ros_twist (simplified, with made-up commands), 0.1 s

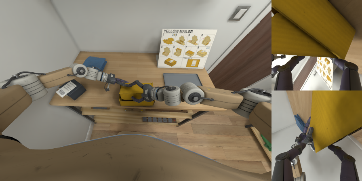R 370 51 143, 36 76 -54, -65 -21 -73, 63, tips 0 -40 146, 0 39 146. L 459 92 92, 12 -87 -47, 73 40 -56, 66, tips 0 41 146, 0 -41 146. Base. Head 5 57. Camera 88 7 601, 53 5 -84, 8 -100 0

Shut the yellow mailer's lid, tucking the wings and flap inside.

right_twist: {linear: {x: -0.009, y: 0.003, z: -0.029}, angular: {x: 0.00, y: 0.00, z: 0.00}}
right_gripper: {position: 0.061}
right_thumb: {thumb_x: 0.000, thumb_y: 0.000, thumb_z: 0.000}
right_index: {index_x: 0.000, index_y: 0.000, index_z: 0.000}
left_twist: {linear: {x: -0.009, y: 0.001, z: -0.009}, angular: {x: 0.05, y: -0.28, z: -0.12}}
left_gripper: {position: 0.064}
left_thumb: {thumb_x: 0.000, thumb_y: 0.010, thumb_z: 0.003}
left_index: {index_x: 0.000, index_y: 0.000, index_z: 0.000}
cmd_vel: {linear: {x: 0.000, y: 0.000}, angular: {z: 0.00}}
head: {pan: 0.00, tilt: 0.00}
